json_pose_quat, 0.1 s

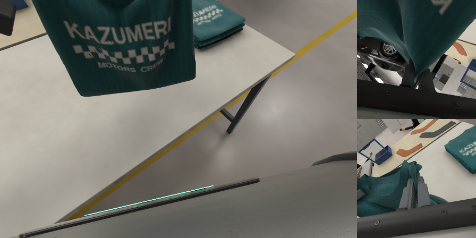R 451 -72 1187, 85 31 -42, 20 -94 -29, 6. L 452 117 1186, 86 -30 -42, 16 93 -34, 8. Base. Head -12 60. Camera 106 -13 1261, 49 -10 -87, -21 -98 0
{"right": {"position": [0.451, -0.072, 1.187], "rotation": [0.176, -0.843, -0.010, -0.508], "gripper": 0.006}, "left": {"position": [0.452, 0.117, 1.186], "rotation": [0.504, -0.022, 0.842, -0.191], "gripper": 0.008}, "base": [0.000, 0.000, 0.000], "head": [-0.209, 1.048]}

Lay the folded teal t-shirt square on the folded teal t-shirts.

{"right": {"position": [0.451, -0.073, 1.188], "rotation": [0.175, -0.843, -0.009, -0.509]}, "left": {"position": [0.452, 0.116, 1.187], "rotation": [0.505, -0.021, 0.842, -0.191], "gripper": 0.006}, "base": [-0.016, 0.001, -0.120]}
